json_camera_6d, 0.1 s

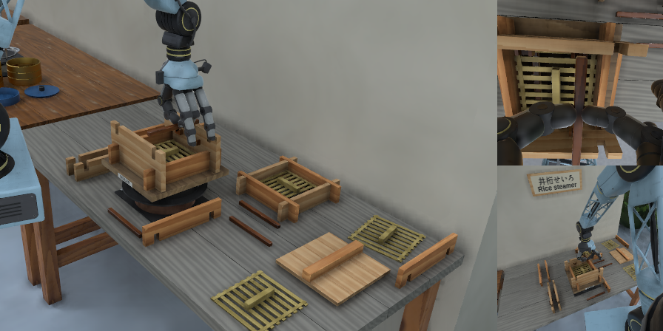R -180 -107 1475, -5 90 43, 67 35 -66, 5, tips 0 -16 158, 30 94 176, 0 12 160, -30 94 177. Base. Camera 847, 6 -88 -46
{"arm": {"position": [-0.180, -0.107, 1.475], "rotation": [0.742, -0.258, 0.619, 0.669, 0.350, -0.656], "gripper": 0.005, "thumb": [0.000, -0.016, 0.158], "index": [0.030, 0.094, 0.176], "middle": [0.000, 0.012, 0.160], "ring": [-0.030, 0.094, 0.177]}, "base": [0.000, 0.000, 0.000]}

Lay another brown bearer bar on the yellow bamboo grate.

{"arm": {"position": [-0.180, -0.105, 1.476], "rotation": [0.742, -0.255, 0.620, 0.668, 0.349, -0.657], "gripper": 0.000, "thumb": [0.000, -0.012, 0.156], "index": [0.030, 0.094, 0.177], "middle": [0.000, 0.006, 0.157], "ring": [-0.030, 0.095, 0.176]}, "base": [0.000, 0.000, 0.000]}
